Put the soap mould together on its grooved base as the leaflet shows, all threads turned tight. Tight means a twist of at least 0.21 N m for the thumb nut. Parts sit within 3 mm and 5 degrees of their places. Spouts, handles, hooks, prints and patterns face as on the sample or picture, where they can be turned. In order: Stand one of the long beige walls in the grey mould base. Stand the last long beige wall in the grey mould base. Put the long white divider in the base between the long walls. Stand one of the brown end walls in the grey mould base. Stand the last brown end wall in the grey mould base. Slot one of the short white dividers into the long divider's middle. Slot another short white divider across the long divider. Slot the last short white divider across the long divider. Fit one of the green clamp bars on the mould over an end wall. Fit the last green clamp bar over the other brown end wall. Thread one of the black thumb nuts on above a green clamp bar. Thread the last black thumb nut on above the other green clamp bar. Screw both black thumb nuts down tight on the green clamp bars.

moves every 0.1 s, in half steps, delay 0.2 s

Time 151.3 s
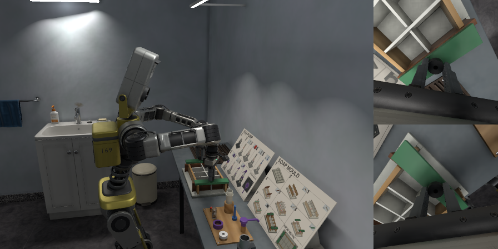C517 R534681594500600500445500417029e525595530 L521682662500600500438500578028e453611680

R502500499500610500500 L501500502499606498500
R502500499500580500500 L501500502500578500500
R502500499500536500500 L501500502500534500500
hold
hold
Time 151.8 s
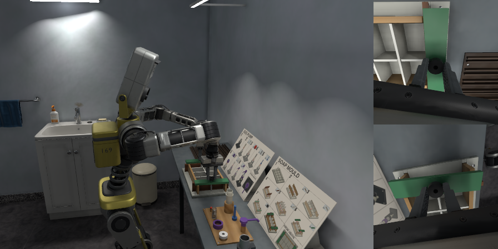C517 R534681594500600500402500479029e524593531 L521682662500600500508500600028e453611680

R502500499500500500510 L503500501499500498511
hold
L500500500
hold
R498500501500490500500 L499500498500490500500
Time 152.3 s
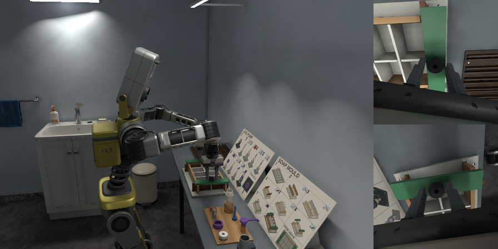C517 R534681594500600500402500480039e524593531 L521682663500600500508500600039e453611681

R498500501500450500500 L500500500501452502500
R500502500500410500500 L500500500501414502500
R500500500500394500500 L500500500500398500500
R499500498500392500500 L499500498499396498500e498498501
R500500500500390500500 L500500500500394500500
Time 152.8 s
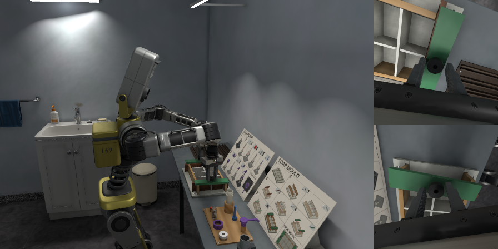C517 R534682594500600500428500431039e525595530 L521682662500600500456500590039e453611680

R500502500502390499500 L500500500500394500500
R500502500500392500500 L500502500500396500500
R500500500499392498500 L500500500500396500500
R500500500500390500500 L500500500500394500500
R500500500500390500500 L500500500500394500500e504498500
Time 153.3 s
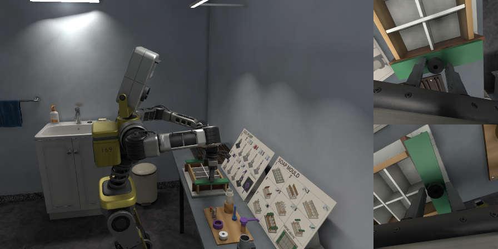C517 R534682594500600500522500402039e525598528 L521682662500600500401500512039e452612680

R500500500500392500500e500502500 L500500500500396500500
R500500500500392500500 L502498499500396500500
R500498500500390500500 L500498500500396500500
R500500500500390500500 L500502500500396500500
R500502500500392500500 L500502500500394500500
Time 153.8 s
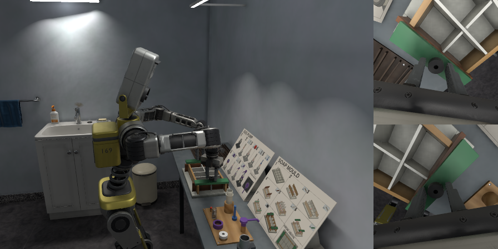C517 R534682594500600500595500469039e526599528 L521682662500600500435500424039e453612680

R500502500500392500500 L500500500500394500500
R500500500500390500500 L500498500500396500500
R500500500500390500500 L500500500500396500500
R500500500500392500500e502500499 L500500500500396500500
R500500500500392500500 L500500500500394500500
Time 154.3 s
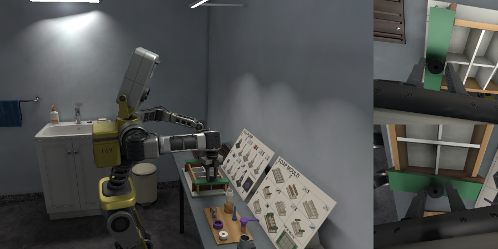C517 R534682594500600500576500565039e526602527 L521682662500600500528500404039e452613680

R500500500500390500500 L500500500500394500500
R500502500500390500500 L500502500500396500500
R500500500500392500500 L500500500500396500500e500500500
R500500500499402498500 L500500500500406500500
R500500500499440498500 L500500500500444500500
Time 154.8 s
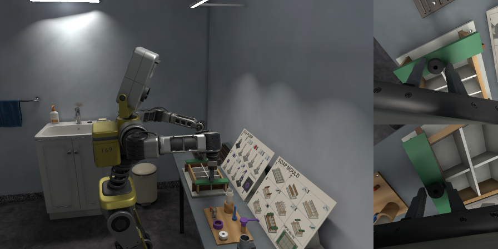C517 R534682594500600500493500600039e526603526 L521682662500600500592500461039e452614680

R500500500500480500500 L500500500498480501500
L500500500
hold
R500500500500500500461 L500500500501502502461
hold
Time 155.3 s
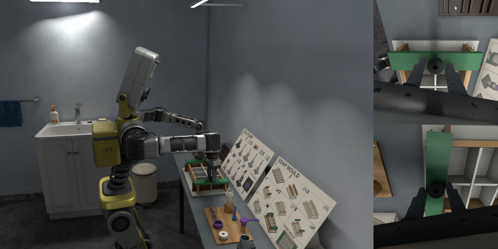C517 R534682594500600500458500591039e526603526 L521682662500600499600500496039e452614680

L500500500
hold
R500500500500512500500 L500500500500510500500
R500500500500550500500 L500500500500548500500
R500500500500590500500e500490504 L500500500500586500500
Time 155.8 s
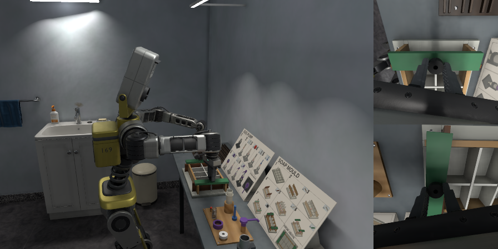C517 R534682594500600500461500592028e526603526 L521682662500600500600500493028e452614680

R500500500500606500500 L500500500499602498500
R500500500500608500500 L500500500499604498500e503492501
R500500500501608502500 L500500500500604500500
R500500500500610500500 L500500500499604498500
R500500500500610500500 L500500500499606498500
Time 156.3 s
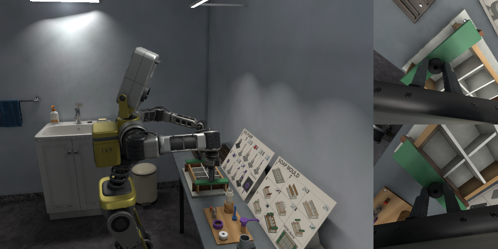C517 R534682594500600500551500586028e526601527 L521682662499600500556500417028e453613680

R500500500502608499500 L500500500500606500500
R500500500502608499500 L500500500500604500500
R500500500500610500500 L498500501499604498500
R500500500500610500500 L498500501499606498500
R500500500502610499500e499486503 L498500501500606500500
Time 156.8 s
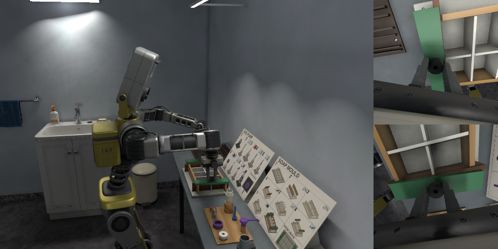C517 R534682594500600500599500511028e526601527 L521682662500600500471500404028e453613680

R500500500502610499500 L498500501500604500500
R500502500500608500500 L499500503500604500500
R500502500500608500500 L499500503501604502500
R502502499500610500500 L499500503501604502500
R502502499500610500500 L501500502500606500500e504490500
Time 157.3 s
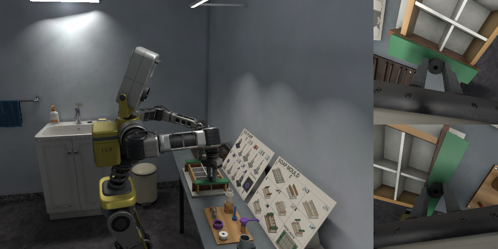C517 R534682594500600500552500415028e525598528 L521682662500600500402500481028e452612680

R502502499500608500500 L501500502500606500500
R502502499500608500500 L501500502500604500500
R502502499500610500500e497486508 L501500502500604500500
R502502499500610500500 L501500502502604499500
R502502499500610500500 L501500502502606499500
